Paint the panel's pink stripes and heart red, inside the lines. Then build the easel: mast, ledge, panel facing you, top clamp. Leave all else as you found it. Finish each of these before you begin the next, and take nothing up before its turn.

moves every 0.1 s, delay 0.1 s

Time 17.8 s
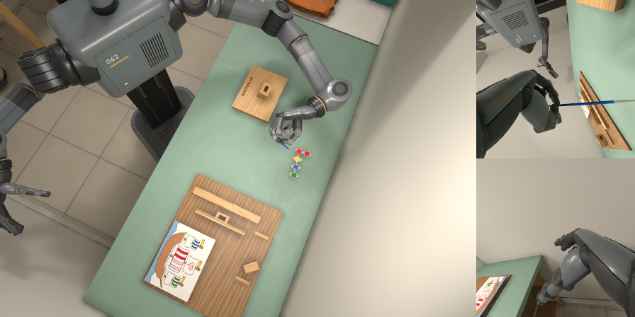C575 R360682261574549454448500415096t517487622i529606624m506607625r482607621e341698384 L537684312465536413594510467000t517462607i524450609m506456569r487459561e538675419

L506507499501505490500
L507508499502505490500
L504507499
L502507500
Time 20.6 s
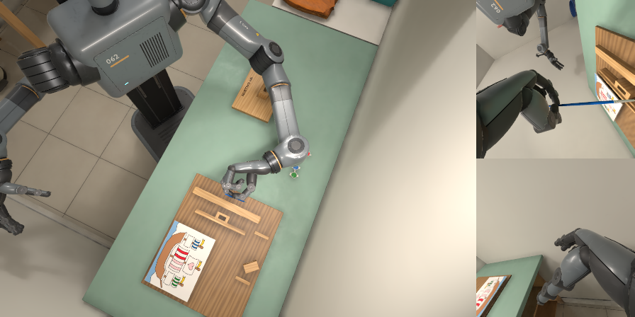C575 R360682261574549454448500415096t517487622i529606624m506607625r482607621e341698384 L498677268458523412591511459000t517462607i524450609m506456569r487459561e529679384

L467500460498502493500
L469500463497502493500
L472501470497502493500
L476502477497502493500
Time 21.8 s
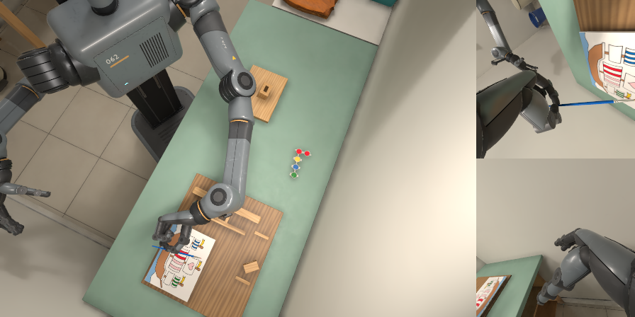C575 R360682261574549454447500415096t517487622i529606623m506607625r482607621e341698384 L452683234461514409585469458000t517462607i524450609m506456569r487459561e505671353

L462519494490498492500
L473522497493498495500
L488521499
L498517500499500499500
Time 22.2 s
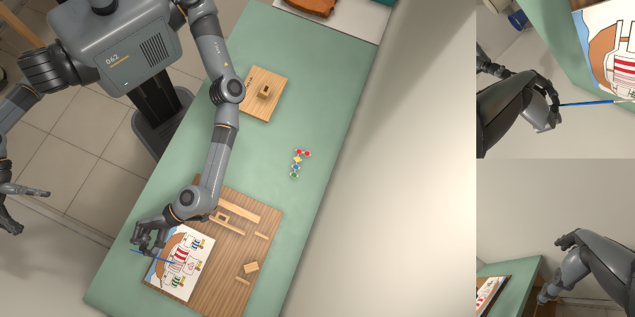C575 R360682261574549454448500415096t517487622i529606624m506607625r482607621e341698384 L437691232464506407582455465000t517462607i524450609m506456569r487459561e498675351

L501509500
hold
hold
L500503502
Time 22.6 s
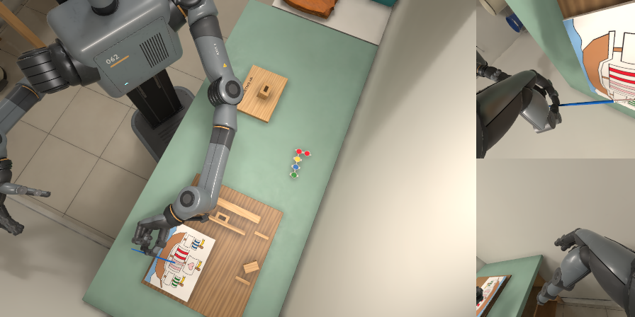C575 R360682261574549454448500415096t517487622i529606624m506607625r482607621e341698384 L438694232464506407582455465000t517462607i524450609m506456569r487459561e496677351

L499506503
L498506503
L496503502
L496504501
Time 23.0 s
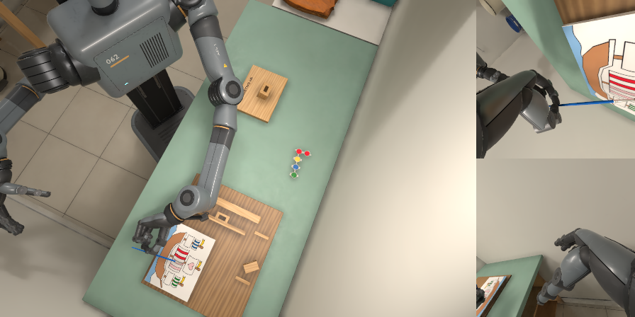C575 R360682261574549454448500415096t517487622i529606623m506607625r482607621e341698384 L437696233464506407582455465000t517462607i524450609m506456569r487459561e496678352

L496505501
L494503502
L491501503
L490500503
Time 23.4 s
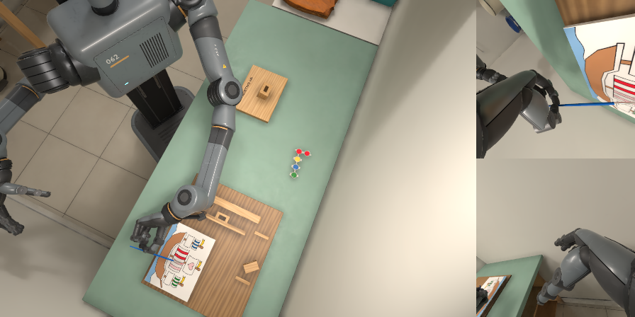C575 R360682261574549454448500415096t517487622i529606623m506607625r482607621e341698384 L434698233464506407582455465000t517462607i524450609m506456569r487459561e495679352

L491500503
L492500504
L492500505
L492500505
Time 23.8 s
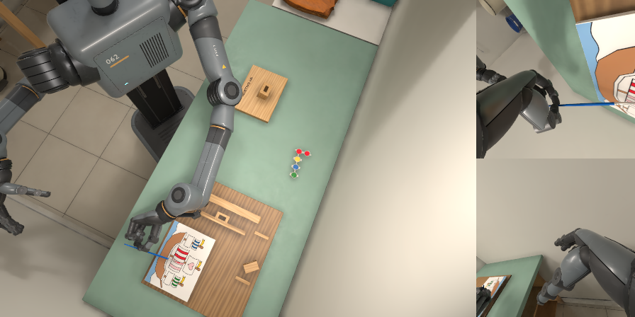C575 R360682261574549454448500415096t517487622i529606624m506607625r482607621e341698384 L431698235464506407582455465000t517462607i524450609m506456569r487459561e495680352

L493500505
L495500504
L497499503
L498496502
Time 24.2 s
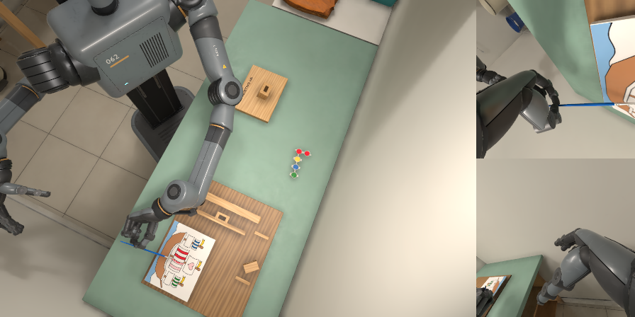C575 R360682261574549454448500415096t517487622i529606624m506607625r482607621e341698384 L428698236464506407582455465000t517462607i524450609m506456569r487459561e496681353

L499493501
hold
L500498500
hold
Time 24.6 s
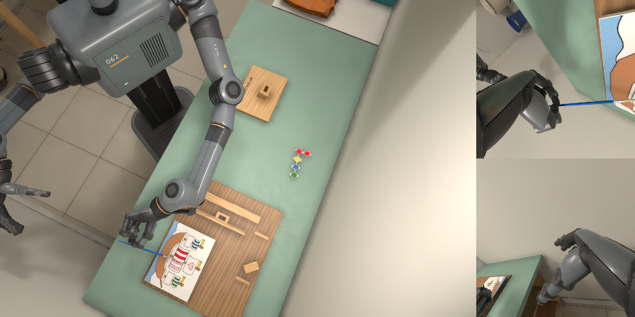C575 R360682261574549454448500415096t517487622i529606623m506607625r482607621e341698384 L427696237464506407582455465000t517462607i524450609m506456569r487459561e497680353

hold
L510499496
L520498492
L525499490
L521501491
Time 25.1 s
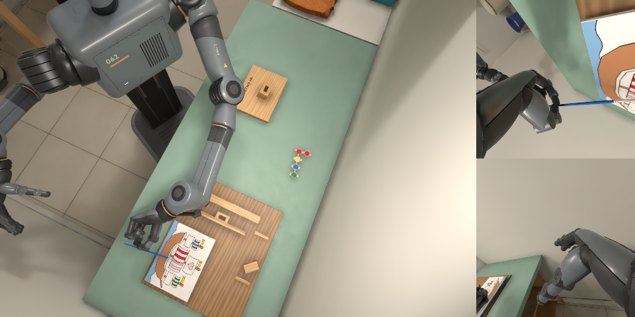C575 R360682261574549454448500415096t517487622i529606624m506607625r482607621e341698384 L433695235464506407582455465000t517462607i524450609m506456569r487459561e497679353

L511502495
L500502499
L496504502
L495505502
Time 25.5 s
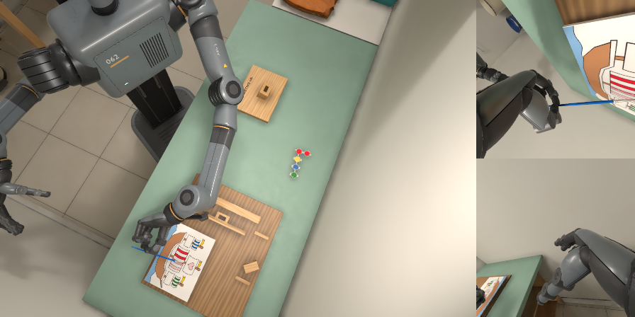C575 R360682261574549454448500415096t517487622i529606623m506607625r482607621e341698384 L436696233464506407582455465000t517462607i524450609m506456569r487459561e496679352

L494504502
L492502502
L491501503
L491500504
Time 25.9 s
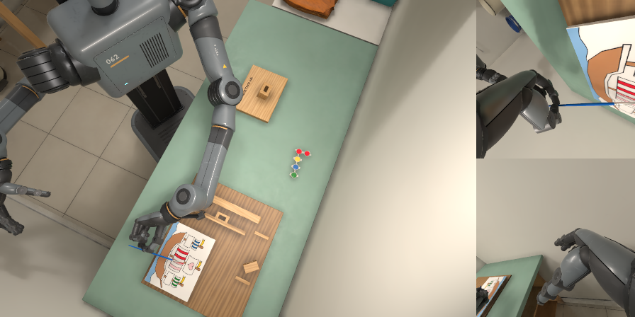C575 R360682261574549454448500415096t517487622i529606624m506607625r482607621e341698384 L434698234464506407582455465000t517462607i524450609m506456569r487459561e496680352

L491500504
L492499504
L492499505
L492500506
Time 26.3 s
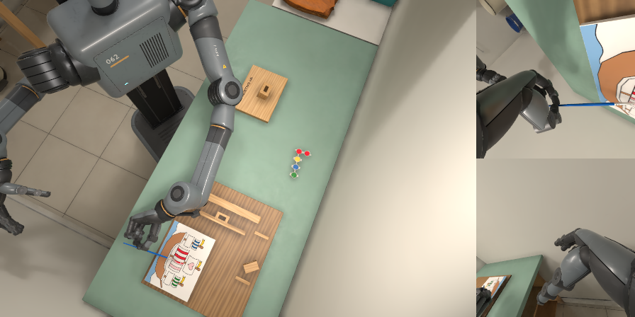C575 R360682261574549454448500415096t517487622i529606624m506607625r482607621e341698384 L430698235464506407582455465000t517462607i524450609m506456569r487459561e496680353

L495500505
L497499503
L499496501
L502493499
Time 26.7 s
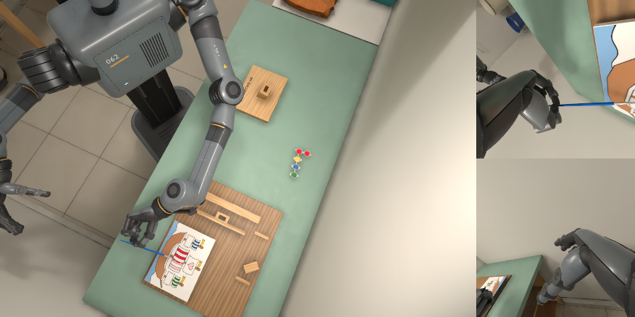C575 R360682261574549454448500415096t517487622i529606624m506607625r482607621e341698384 L428698237464506407582455465000t517462607i524450609m506456569r487459561e497681353

L518494490
L532498482
L523501487
L505503496
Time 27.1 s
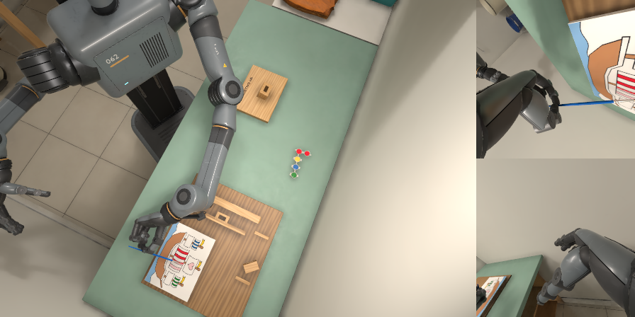C575 R360682261574549454448500415096t517487622i529606624m506607625r482607621e341698384 L436696232464506407582455465000t517462607i524450609m506456569r487459561e496678352

L496503501
L495505502
L494504502
L492502502
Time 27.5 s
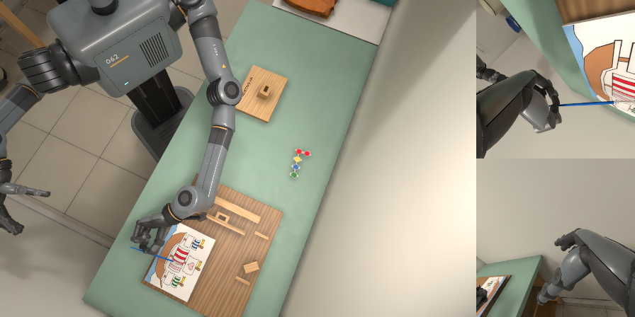C575 R360682261574549454448500415096t517487622i529606624m506607625r482607621e341698384 L435698233464506407582455465000t517462607i524450609m506456569r487459561e495679352

L491500503
L490500504
L491500504
L492500504
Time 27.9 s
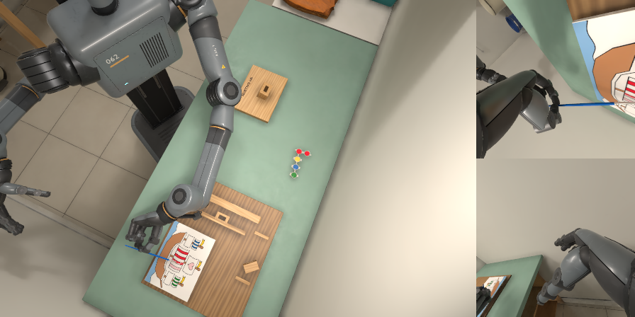C575 R360682261574549454448500415096t517487622i529606624m506607625r482607621e341698384 L431698234464506407582455465000t517462607i524450609m506456569r487459561e495679352

L493500505
L493500506
L495500505
L497499503
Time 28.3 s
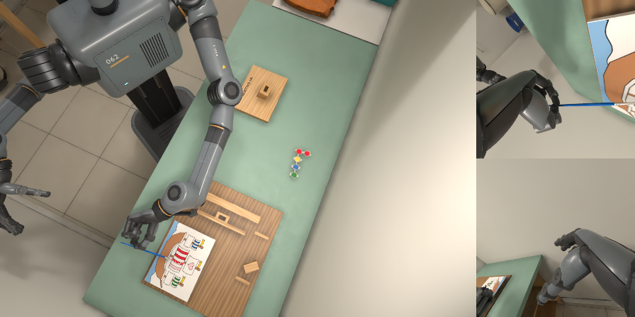C575 R360682261574549454448500415096t517487622i529606623m506607625r482607621e341698384 L428698236464506407582455465000t517462607i524450609m506456569r487459561e495680353

L498496501
L499490501
L503480503501500500500
L509473506503499500500
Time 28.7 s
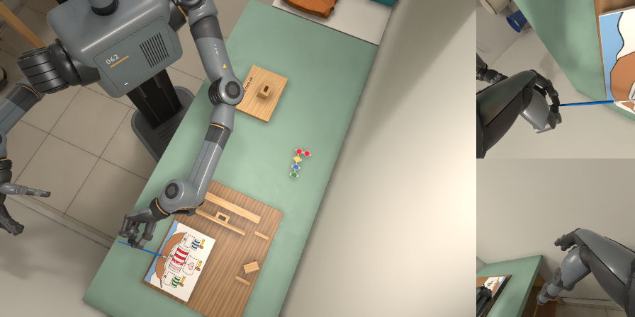C575 R360682261574549454448500415096t517487622i529606624m506607625r482607621e341698384 L427695237464506407582455465000t517462607i524450609m506456569r487459561e496679353

L523477516506497500500
L537488526509496500500e542489519
L544494531510496500500e542491525
L545496532510496500500
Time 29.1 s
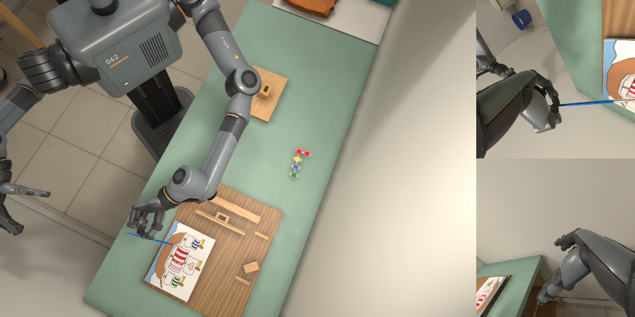C575 R360682261574549454448500415096t517487622i529606623m506607625r482607621e341698384 L439687245469516406584458465000t517462607i524450609m506456569r487459561e509673356

L545496531510497500500
L543497530510498500500
L537496526508498500500
L531497521506499501500
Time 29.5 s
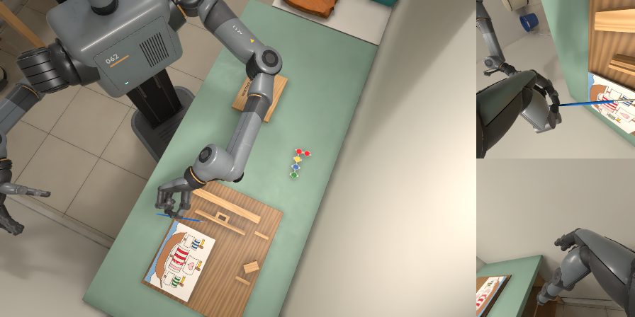C575 R360682261574549454448500415096t517487622i529606624m506607625r482607621e341697384 L458686258474529408586463464000t517462607i524450609m506456569r487459561e525668369

L528498519505499501500
L528498519505500501500
L533497523506500501500
L541496527506500502500
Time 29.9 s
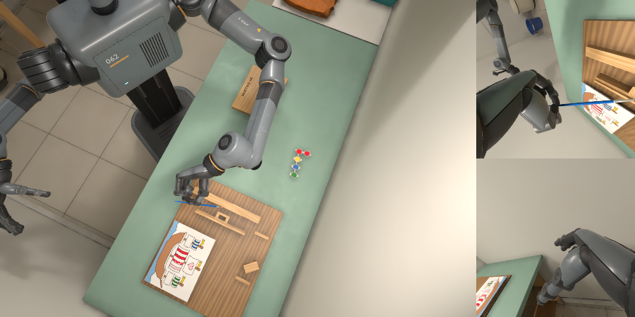C575 R360682261574549454448500415096t517487622i529606624m506607625r482607621e341697384 L471685268474536410587468462000t517462607i524450609m506456569r487459561e532666379

L545495530506501503500
L545496531506501503500
L541497527505501503500
L536497523503501503500
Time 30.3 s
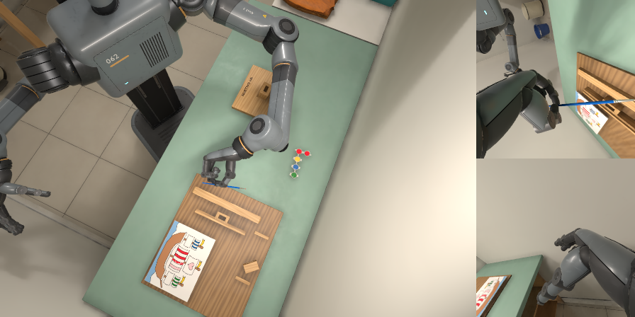C575 R360682261574549454448500415096t517487622i529606624m506607625r482607621e341697384 L489683281472543414588475459000t517462607i524450609m506456569r487459561e538665393

L530498519503500502500
L525499516502500502500
L530498519502500504500
L539498524502500505500
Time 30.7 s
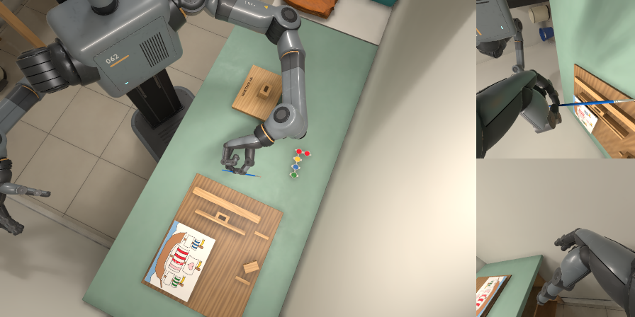C575 R360682261574549454448500415096t517487622i529606623m506607625r482607621e341697384 L502683289470545416588480458000t517462607i524450609m506456569r487459561e541664402

L545497527502499505500
L547498529502499506500
L547499529501499506500
L547499527501498507500
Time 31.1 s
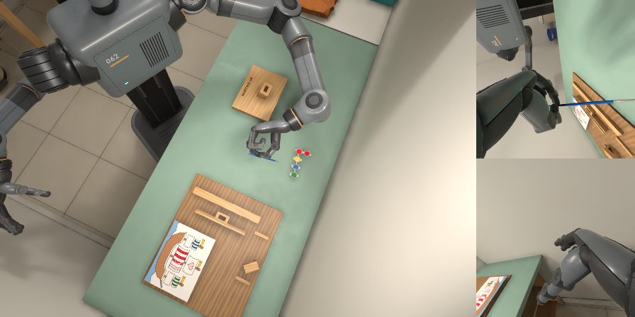C575 R360682261574549454448500415096t517487622i529606624m506607625r482607621e341697384 L521682302467544417590489458000t517462607i524450609m506456569r487459561e542663412

L542502524501498507500
L534507520501499505500
L520514511500499503500
L507516503
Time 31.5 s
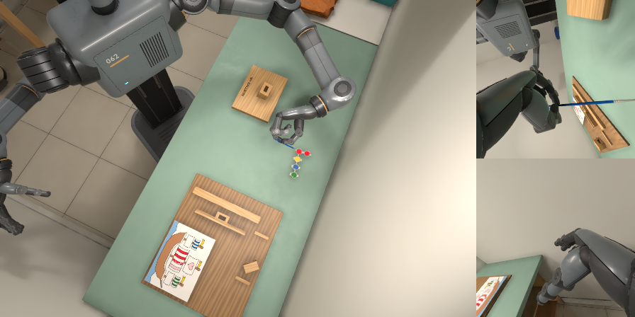C575 R360682261574549454448500415096t517487622i529606624m506607625r482607621e341697384 L538683312465542416592497460000t517462607i524450609m506456569r487459561e541663418

L501512500
hold
hold
hold
L500502499
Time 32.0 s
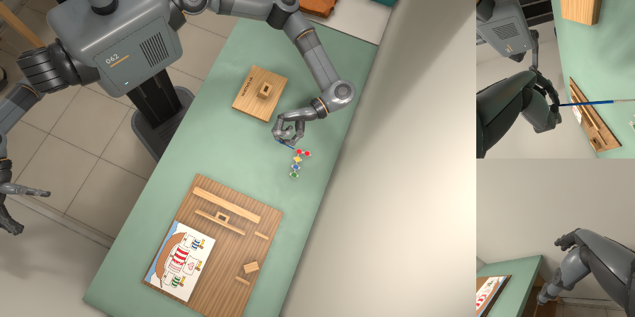C575 R360682261574549454448500415096t517487622i529606624m506607625r482607621e341697384 L539687312465541416592498461000t517462607i524450609m506456569r487459561e541665419

L501504499
L504508500
L507511501
L508512501
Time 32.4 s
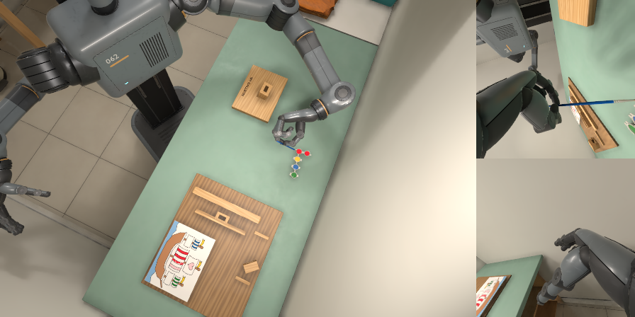C575 R360682261574549454448500415096t517487622i529606623m506607625r482607621e341697384 L540690312465542416592498461000t517462607i524450609m506456569r487459561e541666418

L507510501
L504506500
L500501500
L497495500
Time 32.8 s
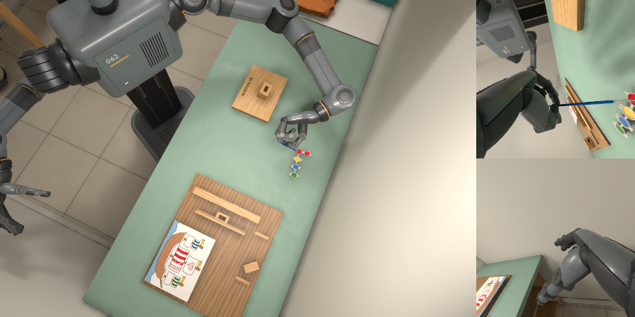C575 R360682261574549454448500415096t517487622i529606624m506607625r482607621e341697384 L542693312465541416592498461000t517462607i524450609m506456569r487459561e540667417

L494490499
L492481499
L491474498500499500500
L485475495497495501500
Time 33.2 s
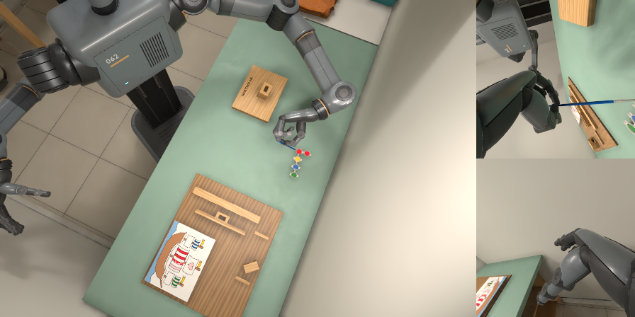C575 R360682261574549454448500415096t517487622i529606624m506607625r482607621e341697384 L540687312465542416592497461000t517462607i524450609m506456569r487459561e541666418

L477481492494491503500
L472488490491487505500
L469492488490486505500
L466494487490485504500
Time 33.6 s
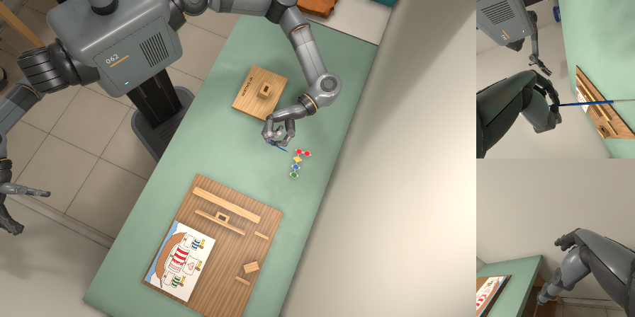C575 R360682261574549454448500415096t517487622i529606623m506607625r482607621e341697384 L530680308477532408597499476000t517462607i524450609m506456569r487459561e540666425

L464494485490485503500
L461493483490484502500
L458492481490484501500
L455492480489484500500
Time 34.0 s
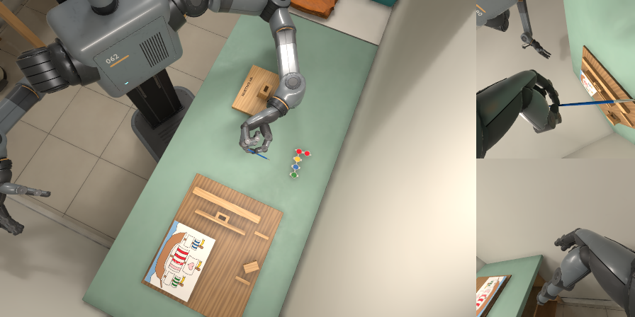C575 R360682261574549454448500415096t517487622i529606623m506607625r482607621e341697384 L514676300499518402600500499000t517462607i524450609m506456569r487459561e536673432

L454491479490485500500
L457491479492488498500
L462492480495492497500
L468494482497495496500
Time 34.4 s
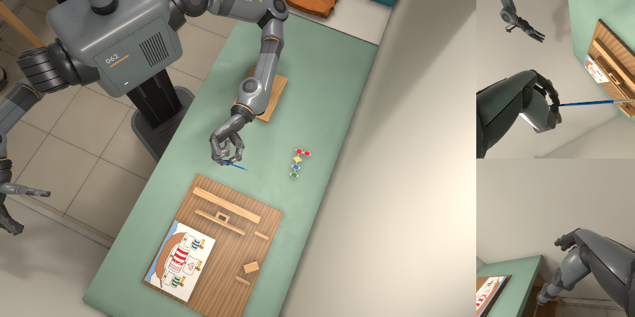C575 R360682261574549454447500415096t517487622i529606623m506607625r482607621e341697384 L496671291519505402598500519000t517462607i524450609m506456569r487459561e535678427

L473495483499498495500
L469495479500501494500
L463494473501503492500
L460495469504506490500
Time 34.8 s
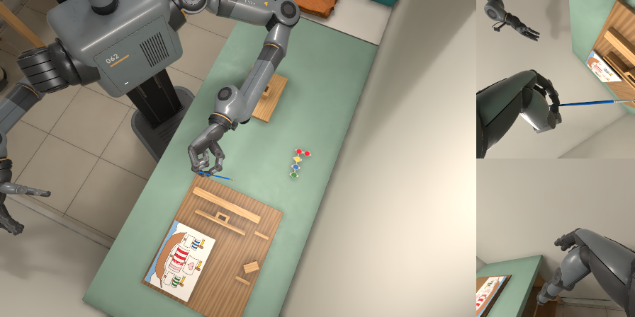C575 R360682261574549454447500415096t517487622i529606624m506607625r482607621e341697384 L483669282521501402597492521000t517462607i524450609m506456569r487459561e541666412

L460496466505508489500
L465498468505509490500
L470500471505510491500
L476502476504509494500
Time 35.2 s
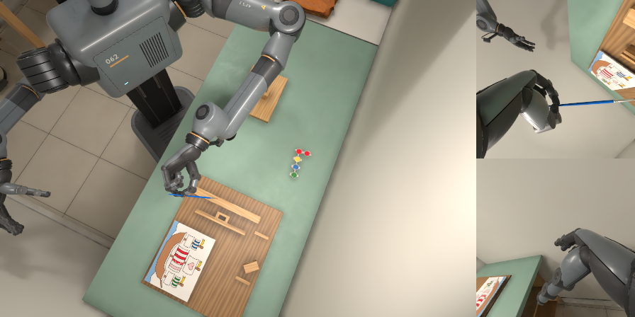C575 R360682261574549454447500415096t517487622i529606624m506607625r482607621e341697384 L467668268510505401597476509000t517462607i524450609m506456569r487459561e540647388

L479504478503509495500
L478508473503511495500
L474511466502513494500
L471516462501515494500
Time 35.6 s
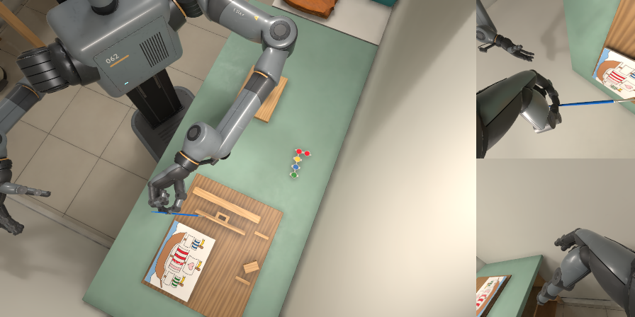C575 R360682261574549454447500415096t517487622i529606624m506607625r482607621e341697384 L456671256496509401595468493000t517462607i524450609m506456569r487459561e533645374

L470520460500516495500
L472523461498515495500
L475527463496513494500
L480531469496511494500
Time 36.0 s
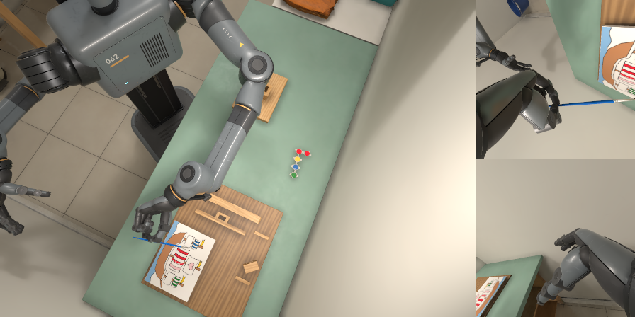C575 R360682261574549454447500415096t517487622i529606624m506607625r482607621e341697384 L443680239474509404587460472000t517462607i524450609m506456569r487459561e518658357

L485532477497508496500
L493527488498504498500
L498521496
L501512500
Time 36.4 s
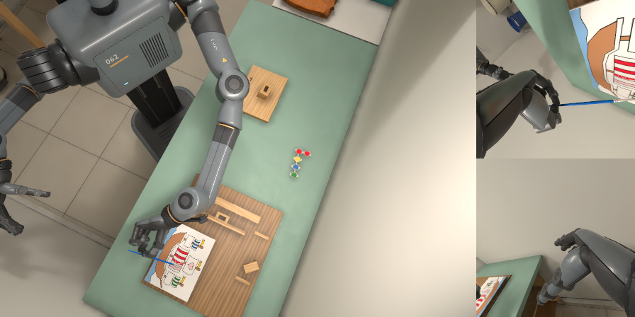C575 R360682261574549454447500415096t517487622i529606624m506607625r482607621e341697384 L437692231464507407582454465000t517462607i524450609m506456569r487459561e501667349

hold
hold
hold
L500503501
L500507502
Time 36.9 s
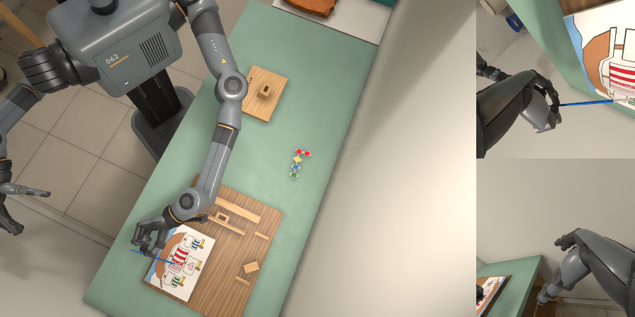C575 R360682261574549454448500415096t517487622i529606624m506607625r482607621e341697384 L437694231464507407582454465000t517462607i524450609m506456569r487459561e500669349

L498506502
L496504502
L496505502
L496506502
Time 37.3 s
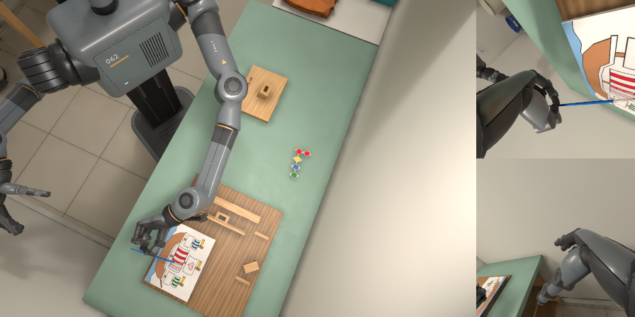C575 R360682261574549454448500415096t517487622i529606623m506607625r482607621e341697384 L436697232464507407582454465000t517462607i524450609m506456569r487459561e500670350

L494504502
L491501502
L491500503
L491500503
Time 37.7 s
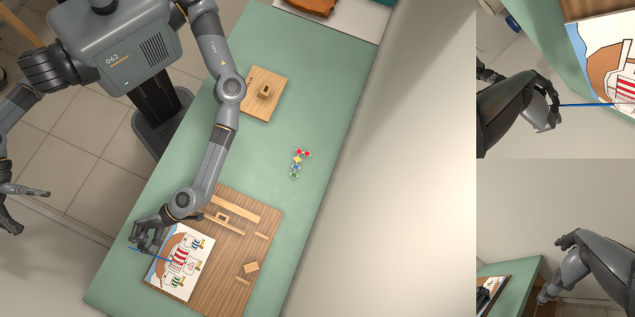C575 R360682261574549454448500415096t517487622i529606624m506607625r482607621e341697384 L433698233464507407582454465000t517462607i524450609m506456569r487459561e499671350

L491500504
L491499505
L493499505
L493500505
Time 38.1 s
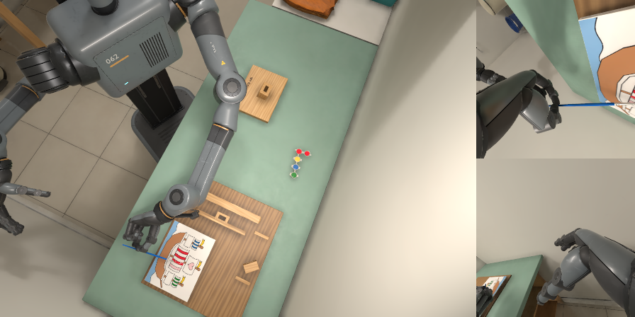C575 R360682261574549454448500415096t517487622i529606623m506607625r482607621e341697384 L429698234464507407582454465000t517462607i524450609m506456569r487459561e499671350

L495500504
L497500503
L499496502
L502493499
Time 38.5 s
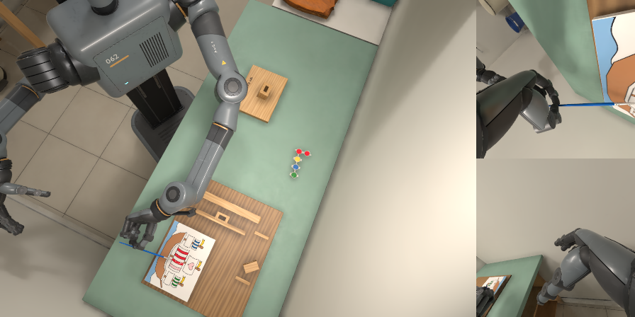C575 R360682261574549454448500415096t517487622i529606624m506607625r482607621e341697384 L427698236464507407582454465000t517462607i524450609m506456569r487459561e500672350

L516494486
L528497474
L520501480
L504503494
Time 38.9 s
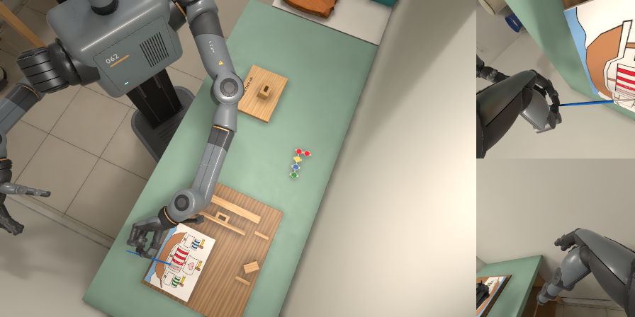C575 R360682261574549454448500415096t517487622i529606624m506607625r482607621e341697384 L435696229464507407582454465000t517462607i524450609m506456569r487459561e497670348

L496504501
L496505503
L494504502
L491502502
